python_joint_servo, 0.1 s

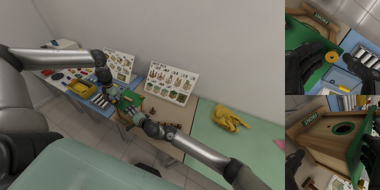R joints 35 17 -77 112 -15 -51 51, 419 206 143, 44 69 -57, 31 48 82, 109, tips 0 -64 145, 23 63 147, 0 63 147, -23 63 147. L joints 114 64 -121 117 -77 5 68, 447 352 206, 1 0 -100, -30 95 0, 38, tips 0 29 145, 23 -27 146, 0 -27 146, -23 -27 147. Torso joints 804. Base. Head 20 48. Camera 126 28 729, 63 22 -75, 34 -94 0
right.servo_j([0.609, 0.303, -1.350, 1.960, -0.254, -0.882, 0.895])
right.gripper.move(0.109)
right.move_thumb(0.000, -0.064, 0.145)
right.move_index(0.023, 0.063, 0.147)
right.move_middle(0.000, 0.063, 0.147)
right.move_ring(-0.023, 0.063, 0.147)
left.servo_j([1.992, 1.115, -2.114, 2.045, -1.343, 0.080, 1.195])
left.gripper.move(0.038)
left.move_thumb(0.000, 0.029, 0.145)
left.move_index(0.023, -0.027, 0.146)
left.move_middle(0.000, -0.027, 0.146)
left.move_ring(-0.023, -0.027, 0.147)
torso.move(0.804)
base.move(0.000, 0.000, 0.000)
head.move(0.342, 0.842)

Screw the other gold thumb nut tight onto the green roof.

right.servo_j([0.606, 0.288, -1.339, 1.935, -0.315, -0.903, 0.926])
right.gripper.move(0.094)
right.move_thumb(0.000, -0.064, 0.144)
right.move_index(0.023, 0.049, 0.149)
right.move_middle(0.000, 0.049, 0.149)
right.move_ring(-0.023, 0.048, 0.149)
left.servo_j([1.961, 1.129, -2.074, 2.038, -1.357, 0.074, 1.689])
left.move_index(0.023, -0.026, 0.146)
left.move_middle(0.000, -0.028, 0.146)
